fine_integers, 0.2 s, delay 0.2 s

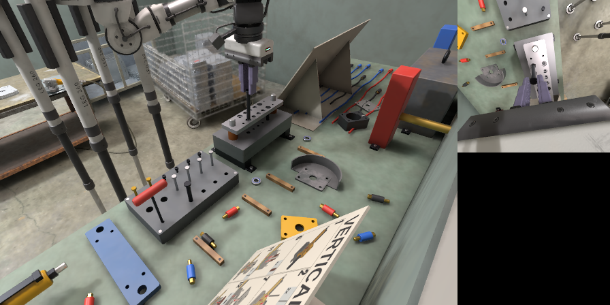R 698 -37 1062, 0 1 -100, -97 25 1, 15. Base. Camera 966 -596 1343, -41 67 -62, 87 48 -5
69823,-3667,106232,-19234,24768,223,1489,0,0,0

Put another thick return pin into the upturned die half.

69838,-3690,104858,-19235,24773,220,990,26,2,0
